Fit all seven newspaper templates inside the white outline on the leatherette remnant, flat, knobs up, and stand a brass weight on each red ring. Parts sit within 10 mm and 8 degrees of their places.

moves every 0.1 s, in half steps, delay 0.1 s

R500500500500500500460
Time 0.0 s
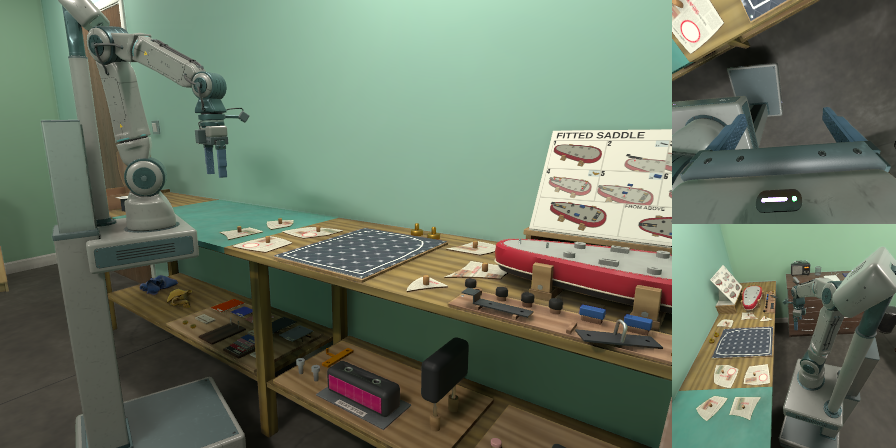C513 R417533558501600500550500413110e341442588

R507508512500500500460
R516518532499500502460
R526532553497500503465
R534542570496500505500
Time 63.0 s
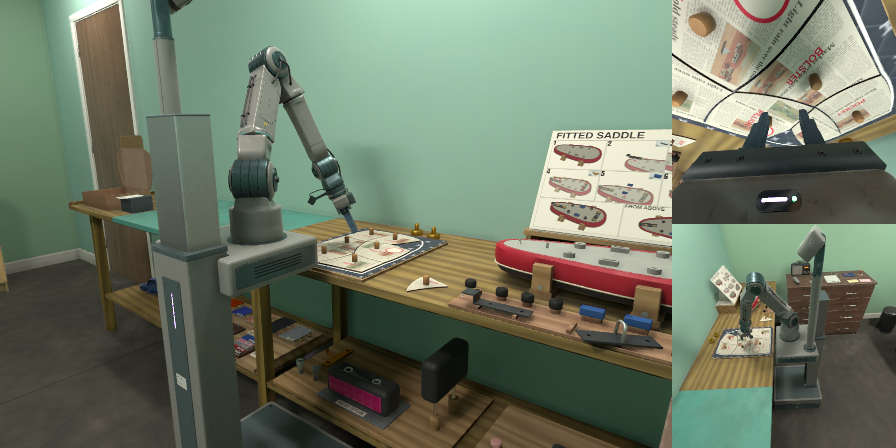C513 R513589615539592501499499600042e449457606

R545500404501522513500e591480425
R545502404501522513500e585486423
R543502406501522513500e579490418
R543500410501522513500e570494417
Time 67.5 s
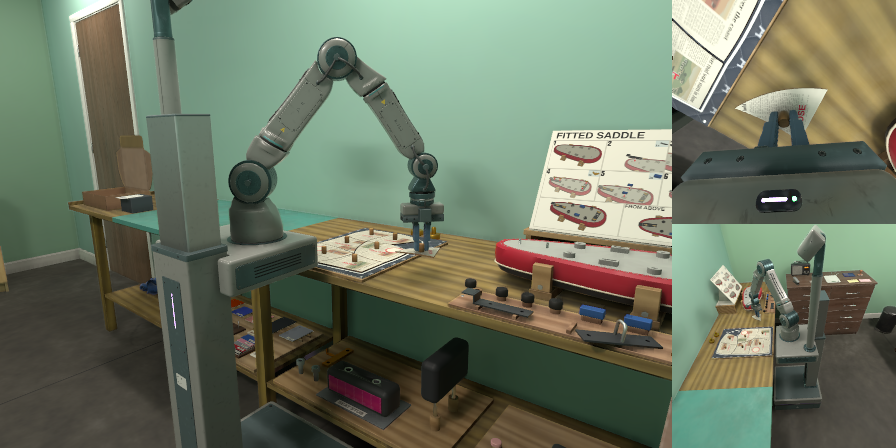C513 R557588555501600500600499497015e501461553

R503500590500582500500
R503500590500584500500e493508580
R502500592500584500500e490510581
R502500592501582498500e490512578
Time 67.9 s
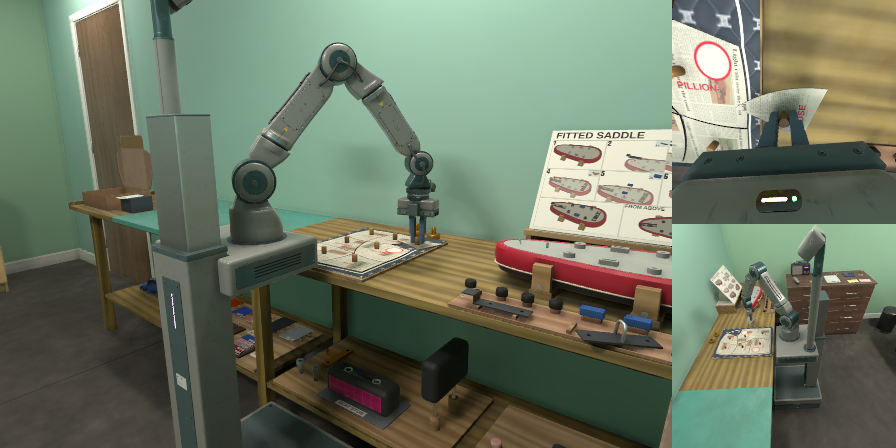C513 R557588574500600500581500441015e500462569

R502500592501582498500e487514574
R503500590500582500500
R502502592500582500500
R502502592500582500500
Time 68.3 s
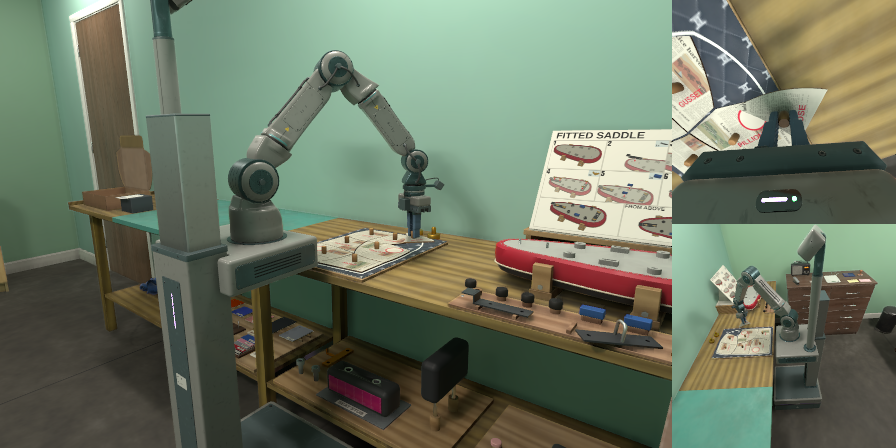C513 R557588593501600500534500406015e498465585

R502504592500582500500
R504512586500580500500
R504522578501578498500
R502536557501562498500
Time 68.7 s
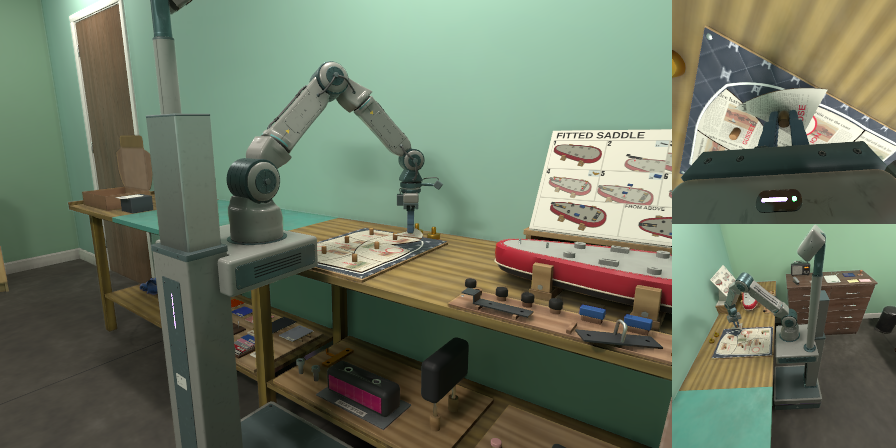C513 R558589612500600500477500403015e494471600

R499546529500538500500
R499540504500516500500
R500522497
hold
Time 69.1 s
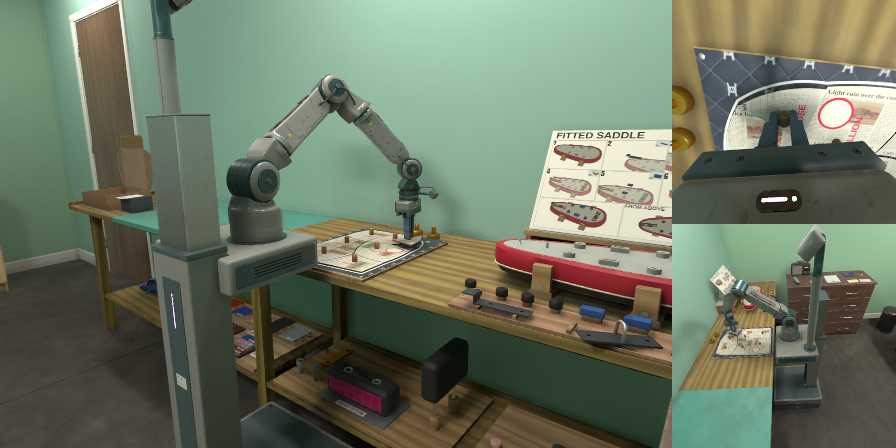C513 R558598620500600500448500414015e495479608

hold
R500498500500500500500
R500500500
R500506500500502500500
R500510500
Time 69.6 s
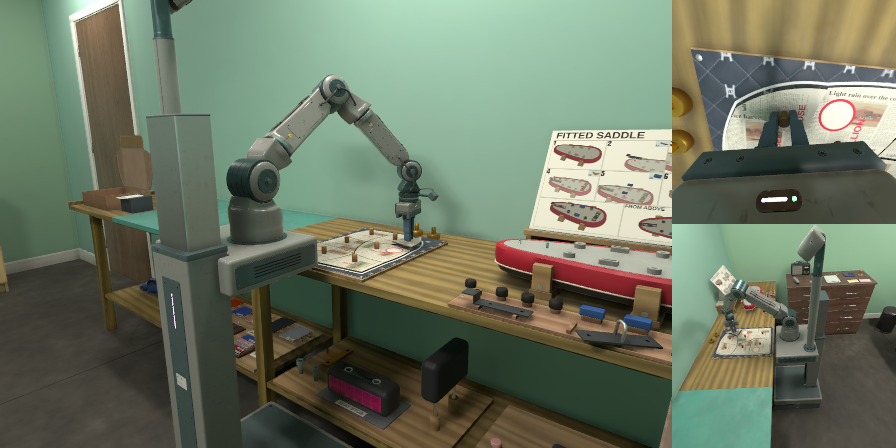C513 R558598620501600500448501415015e495479608

R500512500
R500510500
R500508500
R502506501500500500527
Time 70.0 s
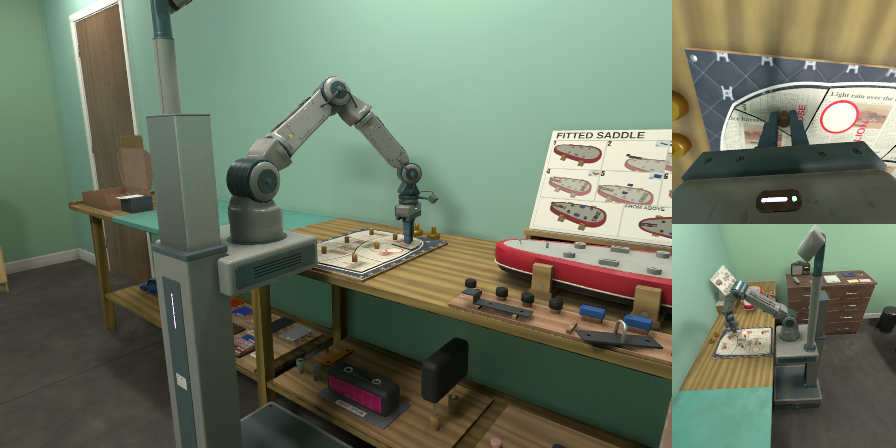C513 R558601620500600500447500415015e496480608

hold
R500500500
hold
hold
hold
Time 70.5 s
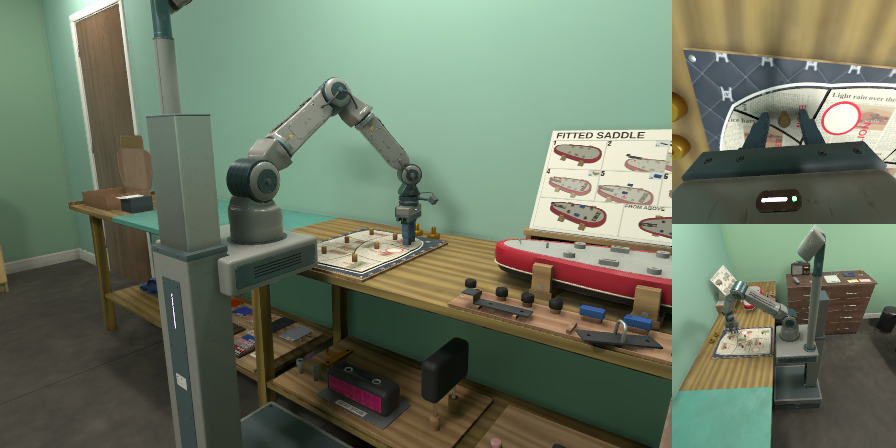C513 R558601620500600500447500415042e496481608

R500478500500496500500
R502456504500492500500
R517442521500476500500
R535444541500458500500
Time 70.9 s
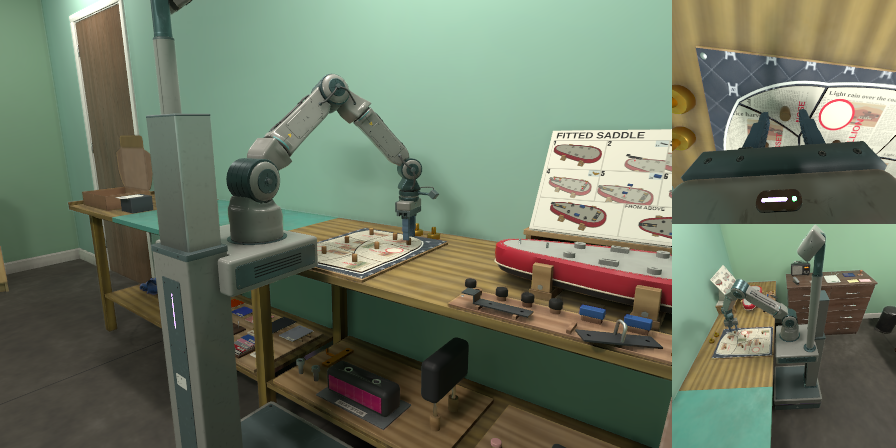C513 R559594621501600500454501411042e494477607

R553458561500448500500
R560472571500444500500
R564486576500444500500
R566490577502446501500
